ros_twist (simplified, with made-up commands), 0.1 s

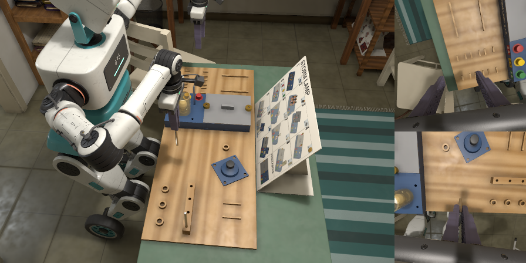R 378 -153 194, 1 -1 -100, -2 -100 1, 6. L 371 330 188, 0 0 -100, 0 -100 0, 71. Base. Camera 604 -866 1049, -13 63 -77, 98 19 -2

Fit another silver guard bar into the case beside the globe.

right_twist: {linear: {x: -0.097, y: 0.257, z: -0.031}, angular: {x: 0.02, y: 0.02, z: 0.88}}
right_gripper: {position: 0.000}
left_twist: {linear: {x: 0.000, y: 0.000, z: 0.000}, angular: {x: 0.00, y: 0.00, z: 0.00}}
left_gripper: {position: 0.071}
cmd_vel: {linear: {x: 0.000, y: 0.000}, angular: {z: 0.00}}
